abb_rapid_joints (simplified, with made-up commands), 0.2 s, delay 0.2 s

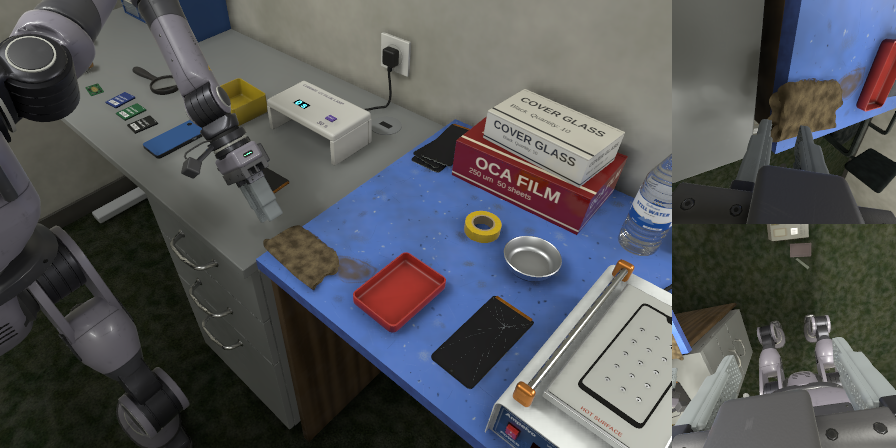R joints 136 1 -104 66 -43 98 -117, 403 11 392, 0 0 -100, 0 -100 0, 94. L joints 62 131 -114 137 31 -11 132, 217 464 46, 62 -1 -79, 79 -3 62, 26. Torso joints 317. Camera 798 97 667, -53 48 -70, 70 71 -5
T_ROB_R: MoveAbsJ [135.7,0.6,-104.5,66.2,-43.2,97.8,-117.2], v10, fine, tool0;
T_ROB_R: g_MoveTo 94.0;
T_ROB_L: MoveAbsJ [62.3,131.0,-114.1,136.7,30.9,-10.7,132.5], v10, fine, tool0;
T_ROB_L: g_MoveTo 25.8;
Set_torso [316.9];

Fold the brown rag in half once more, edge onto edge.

T_ROB_L: MoveAbsJ [68.8,126.6,-118.8,134.0,29.2,-14.0,133.3], v150, fine, tool0;
